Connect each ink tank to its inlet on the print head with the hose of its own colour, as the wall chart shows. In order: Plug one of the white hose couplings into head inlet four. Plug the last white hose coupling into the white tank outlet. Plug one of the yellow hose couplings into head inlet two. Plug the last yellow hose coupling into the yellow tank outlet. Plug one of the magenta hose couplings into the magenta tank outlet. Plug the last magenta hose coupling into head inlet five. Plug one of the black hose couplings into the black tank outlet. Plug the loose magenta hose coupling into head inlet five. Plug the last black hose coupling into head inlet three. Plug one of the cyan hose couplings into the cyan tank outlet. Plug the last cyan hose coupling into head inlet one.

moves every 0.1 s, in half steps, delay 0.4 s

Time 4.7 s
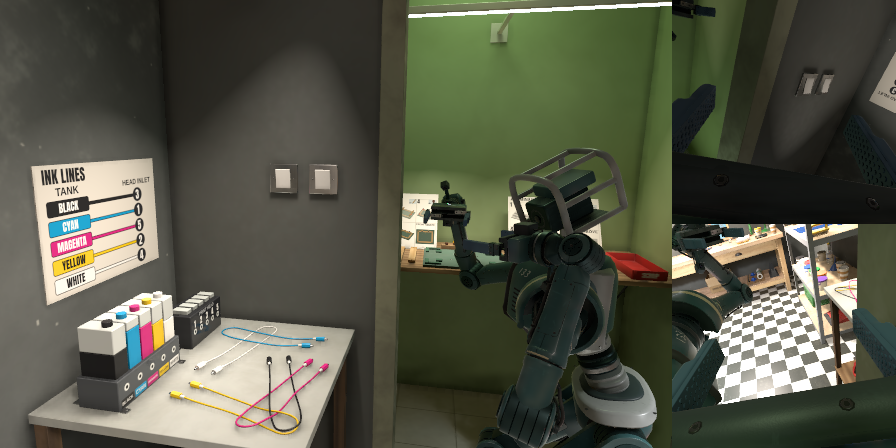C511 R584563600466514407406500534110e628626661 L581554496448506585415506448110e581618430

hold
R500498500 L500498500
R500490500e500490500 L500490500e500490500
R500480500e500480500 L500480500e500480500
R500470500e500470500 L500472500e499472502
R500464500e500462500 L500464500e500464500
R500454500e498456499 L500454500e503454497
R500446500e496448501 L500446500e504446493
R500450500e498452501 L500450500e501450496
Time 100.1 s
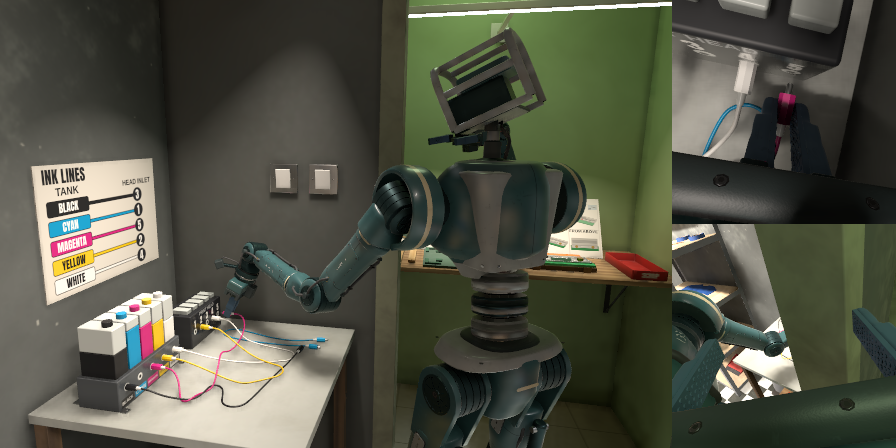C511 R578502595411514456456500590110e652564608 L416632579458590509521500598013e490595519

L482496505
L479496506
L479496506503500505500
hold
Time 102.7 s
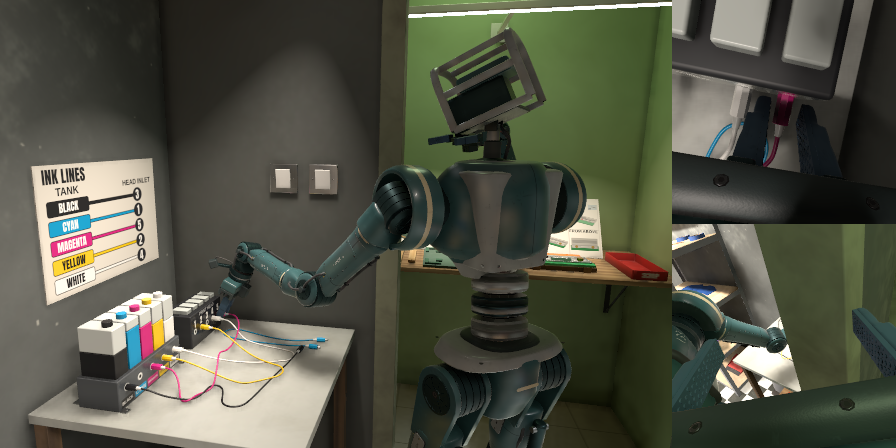C511 R578502595411514456456500590110e652565608 L412631580458590509521500598024e487592521

L576472456499532489500
L591490439491544495500
L600500429488550499500
L598502429487552500500
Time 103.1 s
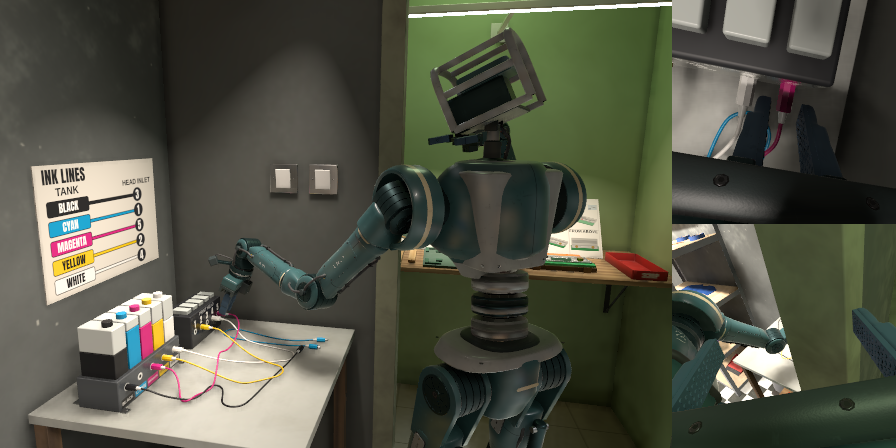C511 R578502595411514456456500590110e652565608 L415627579463592513524496597024e488594519

L595502434485554502500
L589502439484558504500
L579502444484562504500
L569502451486562504500
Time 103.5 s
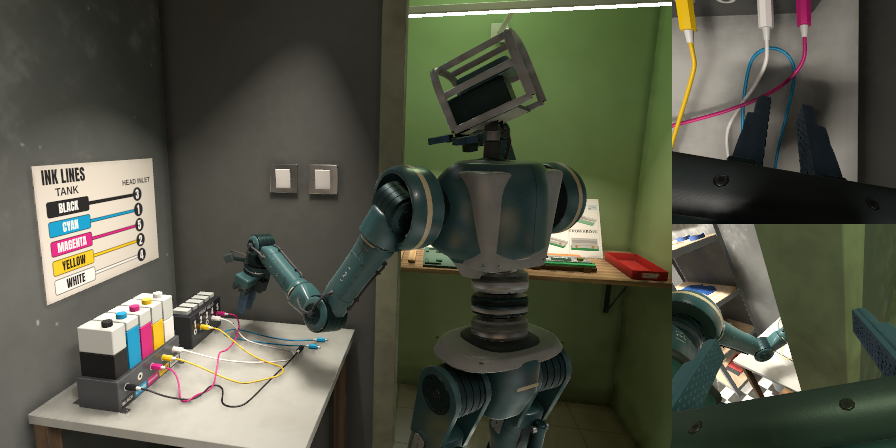C511 R578502595411514456456500590110e652565608 L436624566472594520555499584024e495605499

L565500457488562507500
L565500457488562507500
L565502457488562507500
L562506458488560507500
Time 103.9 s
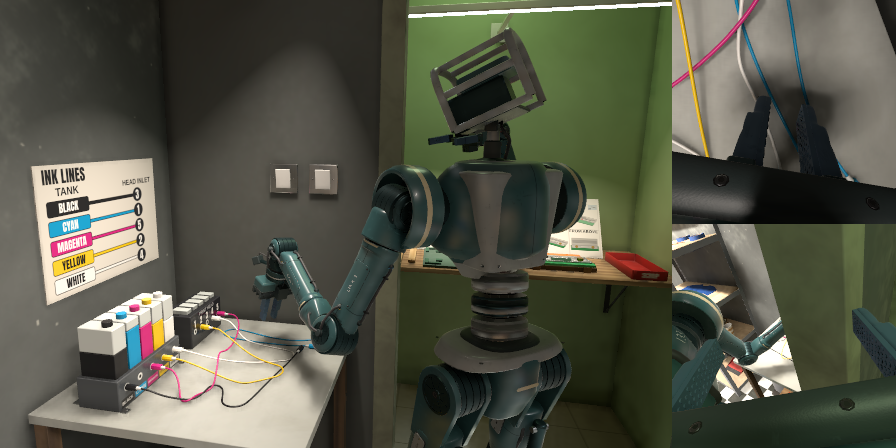C511 R578502595411514456456500590110e652565608 L452624555477595520581508558024e498607485

L555508462490554505500
L545510467493544504500
L532510478495532503500
L520506487498520501500
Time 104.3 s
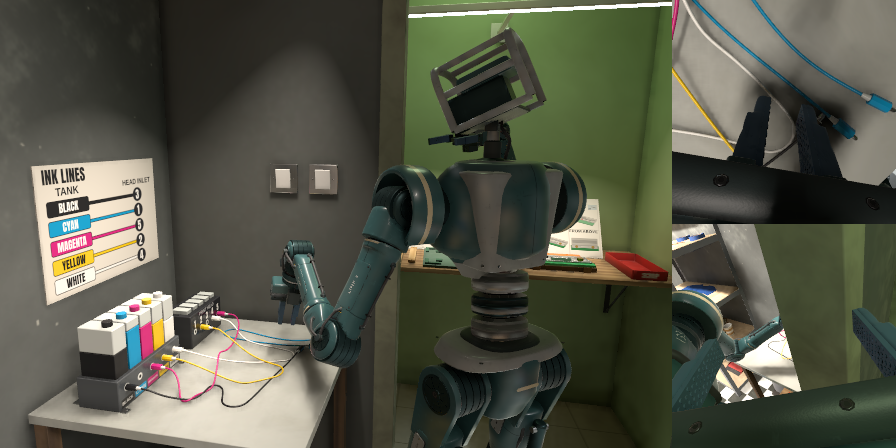C511 R578502595411514456456500590110e652565608 L466624546481596521598516515024e499604469

L510504495
L502502499500502500500
hold
hold
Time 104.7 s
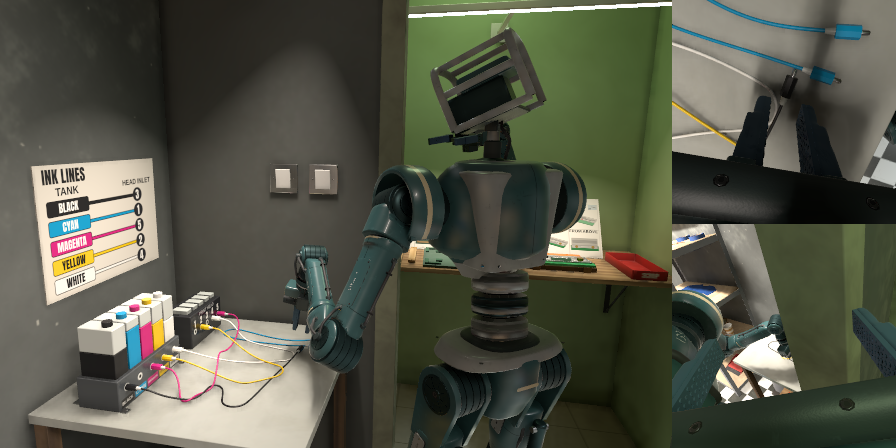C511 R578502595411514456456500590110e652565608 L476626539484596521596520481024e499599458

L496508501501502496500
L491520502500504492500
L485538502503510484500
L482552503505512476500
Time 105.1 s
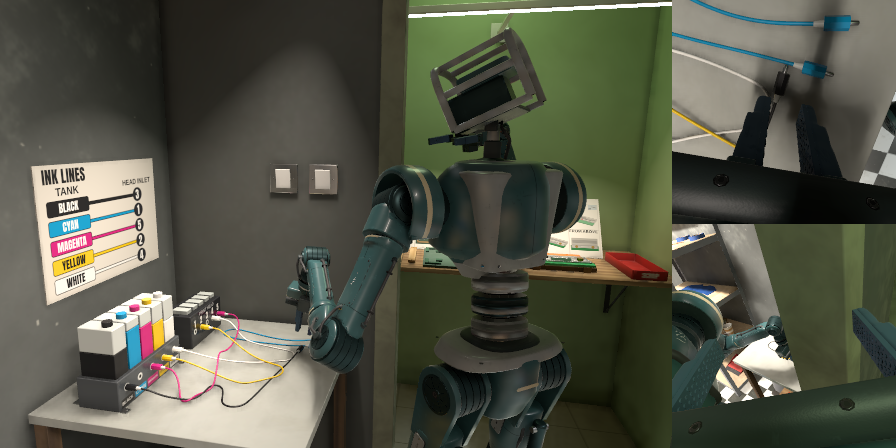C511 R578502595411514456456500590110e652565608 L477627538485596521595520477024e499599456

L489556507505510475500e507506506
L499546512507506477500
L503532509504502487500
L503520505501500496476
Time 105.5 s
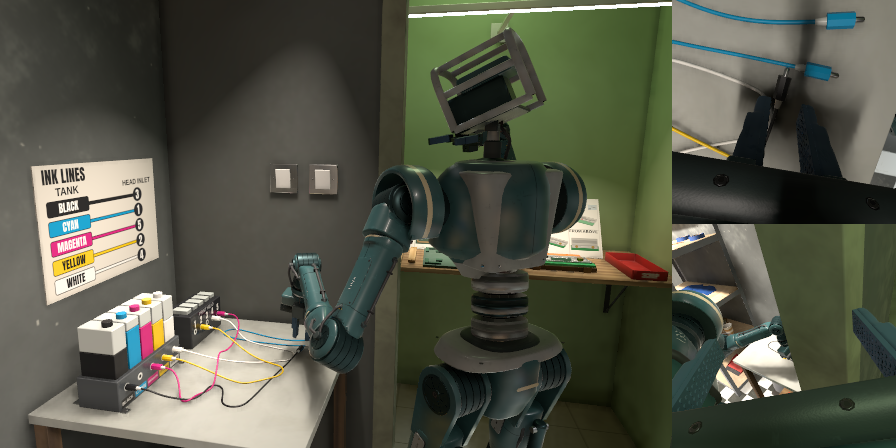C511 R578502595411514456456500590110e652564608 L474634539497597524595510471024e499598456

L499508502500500500500
L499508504
hold
L502508501
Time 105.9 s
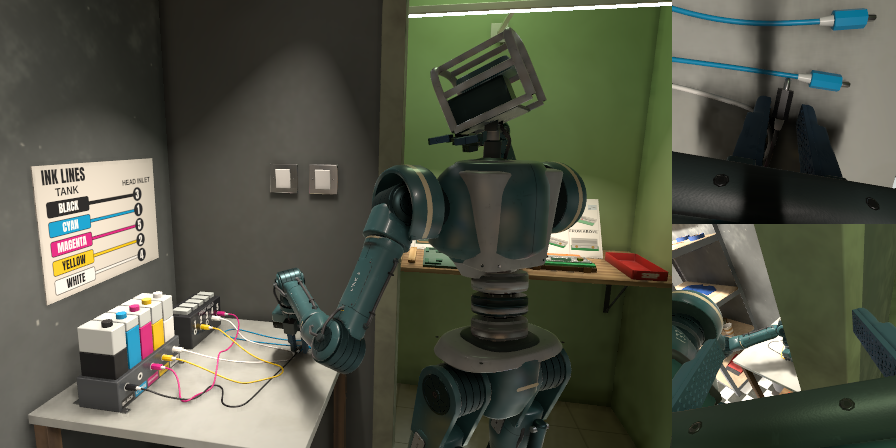C511 R578502595411514456456500590110e652564608 L474641540508596526595500469024e500600457

hold
hold
hold
hold
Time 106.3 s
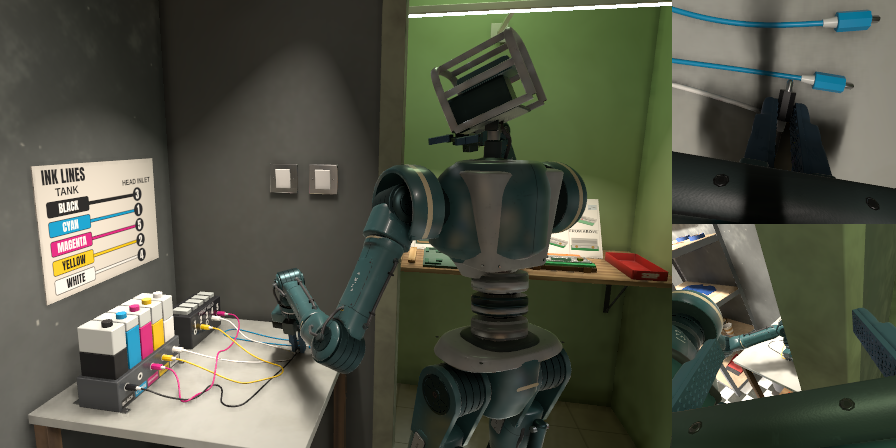C511 R578502595411514456456500590110e652565608 L474641541508596526595501469013e500600458

L500492500499500504500
L498472499497498512500
L498444499494496521500
L496424501492492527500
L481428509495474524500
L464446515498454514500e491516545
L453474519503442503500
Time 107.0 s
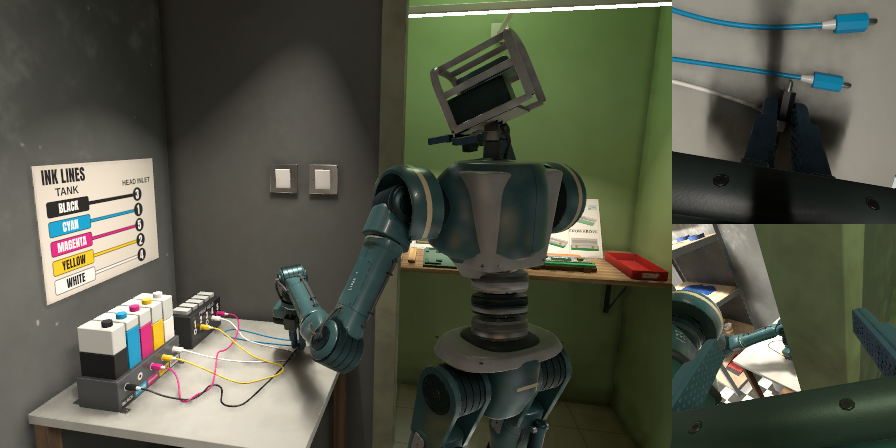C511 R578502595411514456456500590110e652564608 L473635541499597524595508470013e498599458

L448492520507438496500
L446502520511436493500
L446502520512436493500
L446502520512436493500
